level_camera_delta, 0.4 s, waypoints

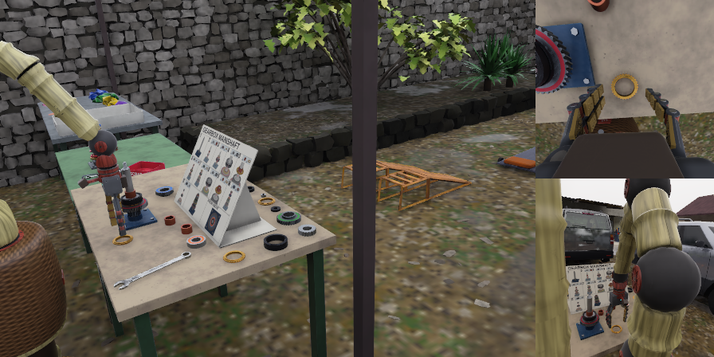R -529 611 1302, 0 100 0, 45 0 -89, 84. Base. Camera 670, -3 35 94, 100 7 0

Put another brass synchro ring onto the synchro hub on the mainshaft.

R500538500500500500490
